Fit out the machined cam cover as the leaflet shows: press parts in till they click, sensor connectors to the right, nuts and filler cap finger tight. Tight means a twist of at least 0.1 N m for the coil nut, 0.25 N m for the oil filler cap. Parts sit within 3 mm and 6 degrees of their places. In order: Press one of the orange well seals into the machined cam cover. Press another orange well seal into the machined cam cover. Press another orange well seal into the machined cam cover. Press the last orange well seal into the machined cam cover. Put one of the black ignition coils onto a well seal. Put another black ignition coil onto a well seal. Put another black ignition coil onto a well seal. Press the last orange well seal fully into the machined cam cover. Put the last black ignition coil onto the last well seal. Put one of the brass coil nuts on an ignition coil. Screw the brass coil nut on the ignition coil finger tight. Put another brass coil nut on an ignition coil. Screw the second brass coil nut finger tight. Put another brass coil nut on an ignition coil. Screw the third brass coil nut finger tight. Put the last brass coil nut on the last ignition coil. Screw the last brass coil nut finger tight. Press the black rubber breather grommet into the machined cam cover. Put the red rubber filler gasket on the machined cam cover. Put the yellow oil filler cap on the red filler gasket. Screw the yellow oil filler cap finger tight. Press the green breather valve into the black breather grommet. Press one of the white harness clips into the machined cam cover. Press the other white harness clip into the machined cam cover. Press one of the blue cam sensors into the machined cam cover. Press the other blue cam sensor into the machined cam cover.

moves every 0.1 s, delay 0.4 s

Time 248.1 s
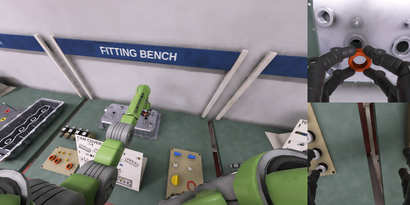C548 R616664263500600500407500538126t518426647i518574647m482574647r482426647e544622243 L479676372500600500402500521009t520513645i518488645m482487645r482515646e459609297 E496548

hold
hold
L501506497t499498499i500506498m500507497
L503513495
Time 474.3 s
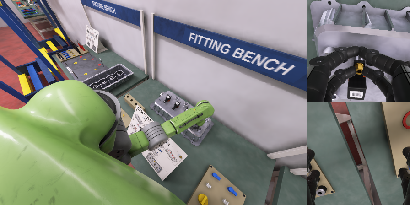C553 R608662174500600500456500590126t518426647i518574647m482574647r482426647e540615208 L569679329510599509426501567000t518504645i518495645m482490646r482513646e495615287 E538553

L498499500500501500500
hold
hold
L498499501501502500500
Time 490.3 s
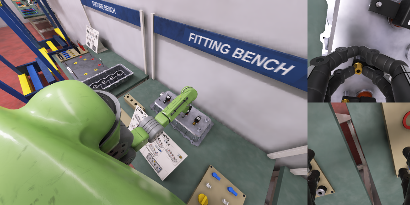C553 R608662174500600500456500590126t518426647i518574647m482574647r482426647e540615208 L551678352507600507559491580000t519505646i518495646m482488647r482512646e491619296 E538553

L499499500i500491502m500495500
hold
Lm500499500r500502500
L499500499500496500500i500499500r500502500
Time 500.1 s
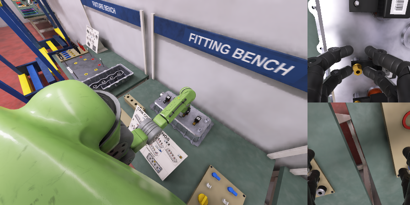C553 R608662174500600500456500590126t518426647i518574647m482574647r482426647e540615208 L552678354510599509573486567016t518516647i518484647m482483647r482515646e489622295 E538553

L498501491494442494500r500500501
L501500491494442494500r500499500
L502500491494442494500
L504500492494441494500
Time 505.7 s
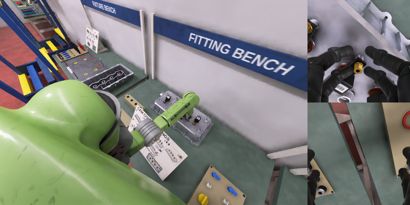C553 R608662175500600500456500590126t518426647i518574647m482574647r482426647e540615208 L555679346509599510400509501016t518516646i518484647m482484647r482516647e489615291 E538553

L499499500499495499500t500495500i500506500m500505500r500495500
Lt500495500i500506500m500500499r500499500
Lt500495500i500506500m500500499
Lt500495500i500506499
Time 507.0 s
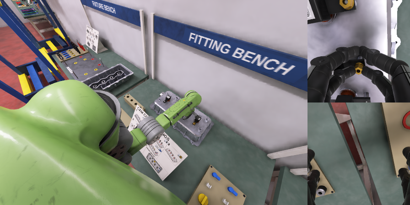C553 R608662174500600500456500590126t518426647i518574647m482574647r482426647e540615208 L557678346509599510412513454000t519505645i518495646m482488646r482511647e490613292 E538553

L492499505506558506500
L493499507506558506500
L494499508506558506500
L496498508506558506500
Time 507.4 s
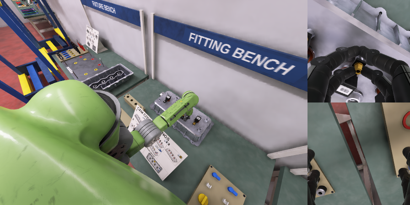C553 R608662174500600500456500590126t518426647i518574647m482574647r482426647e540615208 L553679346510599510409505540000t519505645i518495645m482488646r482511646e487617290 E538553

L498498509507558506500m500534479
L500498509507558505500
L502498508506559505500
L502498506505545504500
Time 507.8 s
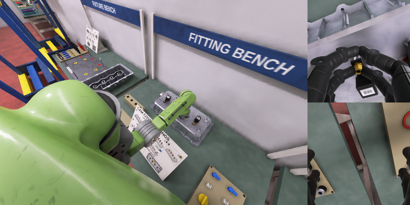C553 R608662174500600500456500590126t518426647i518574647m482574647r482426647e540615208 L551679349510599509474493596000t519505645i518495645m482489646r482511646e487620292 E538553

L501498503503521502500m500533480r500464477
hold
hold
Li500532478
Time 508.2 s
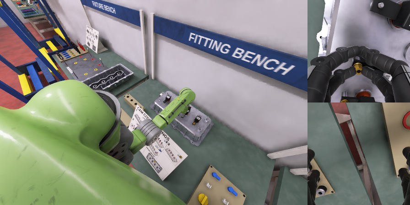C553 R608662174500600500456500590126t518426647i518574647m482574647r482426647e540615208 L551678353510599509559486579000t519505645i518495645m482489645r482512647e489622294 E538553

Lt500486492i500523486m500525487r500473485
Lt500500498i500504496m500508497r500490495
Lt500510501i500490501m500496501r500503499
Lt500510501i500488501m500495501r500505499
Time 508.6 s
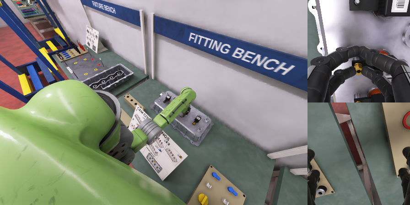C553 R608662174500600500456500590126t518426647i518574647m482574647r482426647e540615208 L552678353510599510573486566000t519505645i518495645m482489645r482512647e489622295 E538553

Lt500508502i500490502m500495501
Lm500496501
Lm500499500r500503501
L499500499499496499500
L497501497497475497500m500501500r500503502
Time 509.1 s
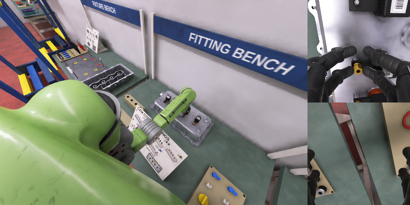C553 R608662174500600500456500590126t518426647i518574647m482574647r482426647e540615208 L552678353510599510573486567011t518514646i518487646m482485646r482515646e489622295 E538553

L495501494496453496500
L496501492495444495500
L497501491494442494500
L499501490494442494500r500500499
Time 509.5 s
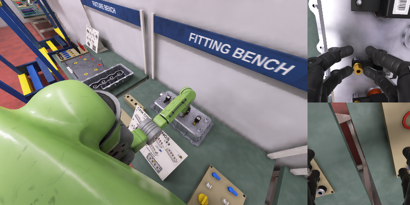C553 R608662174500600500456500590126t518426647i518574647m482574647r482426647e540615208 L552678353511599510567486572016t518516647i518484646m482483646r482515646e489622295 E538553

L501500490494442494500r500499499
L504499492494442494500
L505499493494442494500
L506499495494442494500
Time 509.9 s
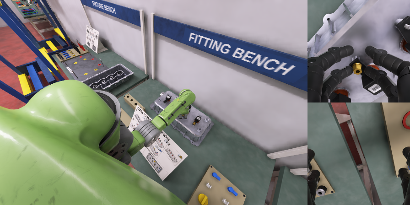C553 R608662174500600500456500590126t518426647i518574647m482574647r482426647e540615208 L550679350510599510489491599016t518516647i518484646m482484647r482518647e487620292 E538553

L507499496494442494500
L508498498494442494500
L508498500494442494500
L507499501494442494500
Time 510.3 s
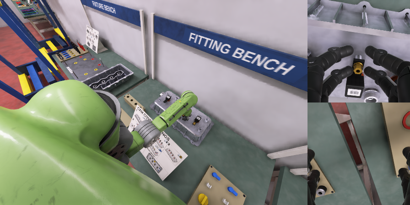C553 R608662175500600500456500590126t518426647i518574647m482574647r482426647e540615208 L552679346510599510416502554016t518516647i518484646m482484647r482517646e487617290 E538553

L506498503495446494500t500497500i500502500m500503500r500498500
L503498503497467496500t500494500i500505500m500505500r500495500
L500500501499488499500
Lt500494500i500505500m500501500r500495500
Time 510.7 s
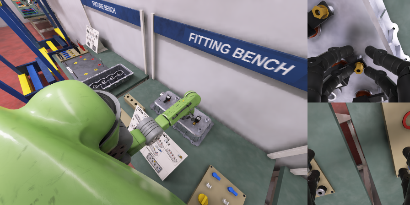C553 R608662174500600500456500590126t518426647i518574647m482574647r482426647e540615208 L556678346509599510406512468016t518516647i518484646m482484647r482517646e490613292 E538553

Lt500495500i500505500r500500499
Lt500495500i500505500r500500499
Lt500496500i500505500
Lt500497498i500504498m500506498r500495499
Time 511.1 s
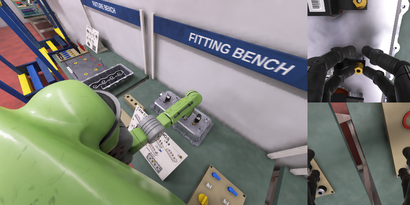C553 R608662174500600500456500590126t518426647i518574647m482574647r482426647e540615208 L558678347509599510427513433006t519511647i518488647m482487647r482514647e492611293 E538553

L499499499500504500500t500490494i500514492m500517493r500484494
Re500499500 L496500497502525502500t500482489i500526484m500529485r500472486e496508498
L492500496504547504500t500477485i500533478m500536478r500466479
L490500497506556505500i500532478m500535478r500466479
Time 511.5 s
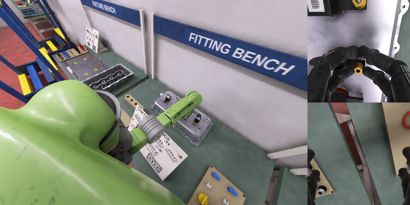C553 R608662174500600500456500590126t518426647i518574647m482574647r482426647e540615208 L558678347509599510427513433000t519506647i518492647m482486647r482514646e492611293 E538553

L490500499506558506500t500478486
L490500501506558506500
L490499502506558506500
L491499504506558506500
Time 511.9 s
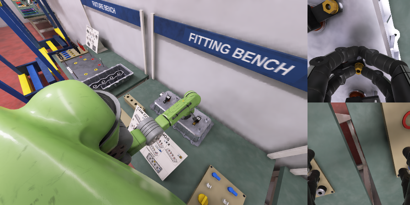C553 R608662174500600500456500590126t518426647i518574647m482574647r482426647e540615207 L556679346510599509404512475000t519504645i518494645m482489646r482511646e490614292 E538553

L492499506506558506500
L494499507506558506500
L495499508506558506500
L497498509506558506500m500534479
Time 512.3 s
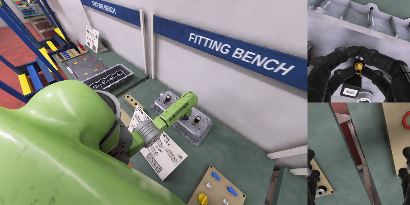C553 R608662174500600500456500590126t518426647i518574647m482574647r482426647e540615208 L552679346510599510420502560000t519504645i518494645m482489646r482511645e487618290 E538553

L499498509507558505500
L501498509507558505500
L503498508506554505500t500479487i500531479
L502498505504533503500t500486491i500523486m500525486r500474486
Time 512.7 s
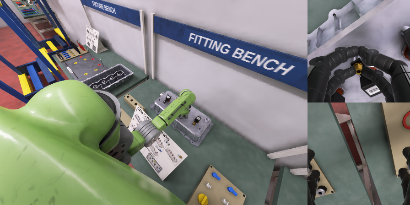C553 R608662174500600500456500590126t518426647i518574647m482574647r482426647e540615208 L550679350510599509496491600000t519504645i518494645m482489646r482512646e487620292 E538553

L500498502502512501500t500500498i500505496m500508496r500490495
Lt500511501i500491501m500496501r500503500
Lt500511502i500489502m500494502r500504501
Lm500495501r500504500
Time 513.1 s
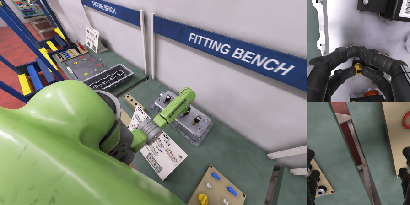C553 R608662175500600500456500590126t518426647i518574647m482574647r482426647e540615208 L552679353510599509570486570000t519504645i518494645m482489645r482512646e489622295 E538553

Lr500504500
Lt500501500m500499500
L499500499500495499500
L497501496498475497500m500501500r500503501
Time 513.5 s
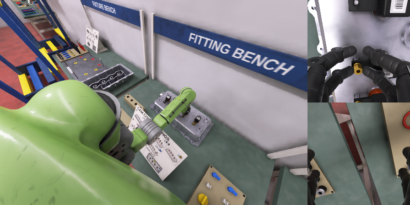C553 R608662174500600500456500590126t518426647i518574647m482574647r482426647e540615208 L552678353510599510574486566011t518514646i518487646m482485647r482514646e489622295 E538553

L496501494495453495500
L496501492494444495500r500503502
L497501491494443495500
L499501491494442494500r500500501
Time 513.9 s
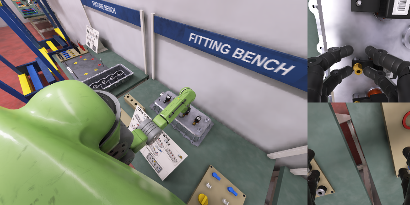C553 R608662174500600500456500590126t518426647i518574647m482574647r482426647e540615208 L552678353511599510568485572016t518516647i518484647m482483647r482515646e489623294 E538553

L502500491494442494500r500498499
L503499492494442494500
L504499493494442494500
L506499494494442494500
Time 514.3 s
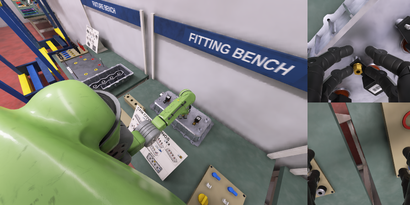C553 R608662174500600500456500590126t518426647i518574647m482574647r482426647e540615208 L551679350510599510490491599016t518516647i518484647m482484647r482519648e487621292 E538553

L508499496494442494500
L508499498494441494500
L507499499494441494500
L508497502494442494500
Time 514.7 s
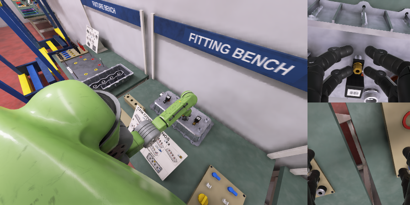C553 R608662174500600500456500590126t518426647i518574647m482574647r482426647e540615208 L552679346510599510416502555016t518516647i518484647m482484647r482516647e487618290 E538553

L506498503495447494500t500497500i500503500m500503500r500498500
L503499502497467496500t500495500i500505500m500504500r500495500
Lt500495500i500505500m500504500
L499499500500498500500t500495500i500506500m500499500r500495500
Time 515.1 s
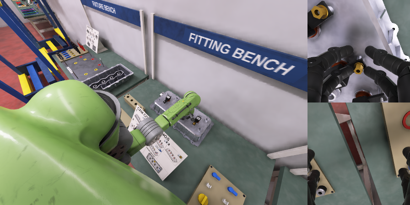C553 R608662174500600500456500590126t518426647i518574647m482574647r482426647e540615208 L556679346509599510406512468016t518516647i518484647m482484647r482516646e490614291 E538553

Lt500495500i500506500r500500499
Lt500495500i500506500r500500499
Lt500495500i500505500
Lt500495498i500508496m500510497r500490497
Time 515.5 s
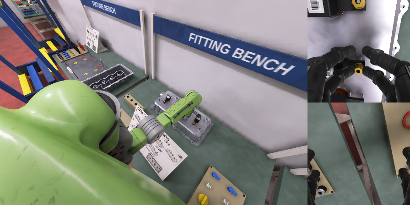C553 R608662174500600500456500590126t518426647i518574647m482574647r482426647e540615208 L558679347509599509427513433007t519511647i518488647m482487647r482513647e492611293 E538553

L498500500500505500500t500488492i500520488m500522490r500478490
L496500498502525502500t500480487i500531479m500533482r500467482
L493500497505546504500t500478486i500532477m500534479r500465479
L490501497506556505500m500534479
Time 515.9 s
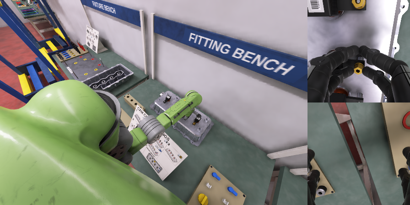C553 R608662174500600500456500590126t518426647i518574647m482574647r482426647e540615208 L558679347509599510427513433000t519506647i518493648m482485647r482513646e492611293 E538553

L490500499506558506500e494512496
L490500501506558506500
L490500503506559506500
L491499505506559506500
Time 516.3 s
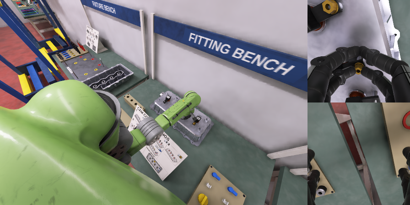C553 R608662174500600500456500590126t518426647i518574647m482574647r482426647e540615208 L556679346510599510404512475000t519505645i518496645m482488646r482511646e490613292 E538553

L492499506506558506500
L494499507506558506500
L496499508506558506500
L497498509506558506500m500533480
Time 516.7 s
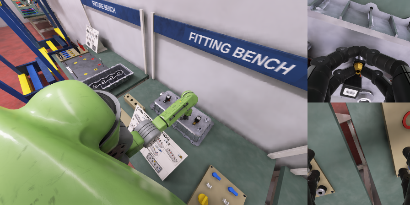C553 R608661174500600500456500590126t518426647i518574647m482574647r482426647e540615208 L552678347510599510420502560000t519505645i518496645m482488646r482511646e487617290 E538553

L499498509507558506500
L502498509507558505500r500465478
L503498508506554505500
L502498505504533503500r500465478
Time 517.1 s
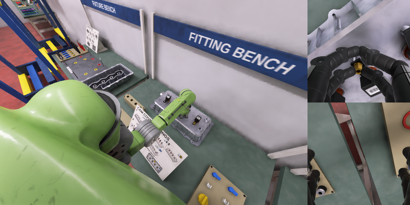C553 R608661174500600500456500590126t518426647i518574647m482574647r482426647e540615208 L551678350510599509497491600000t519505645i518496645m482489645r482511646e487620292 E538553

L500499502
L499499501501501499500
hold
hold
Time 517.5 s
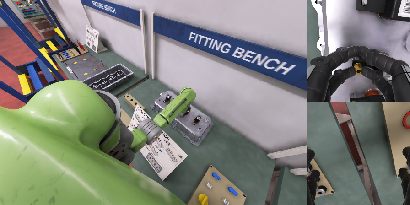C553 R608661175500600500456500590126t518426647i518574647m482574647r482426647e540615208 L552678353510599509571486569000t519505645i518496645m482489645r482511646e489622295 E538553

L499499500500499500500t500479487i500531479m500532481
Lt500486491i500522486m500524487r500473485
Lt500500498i500504496m500508496r500490495
Lt500510501i500490501m500496501r500503500
Lt500510502i500488502m500495502r500505500
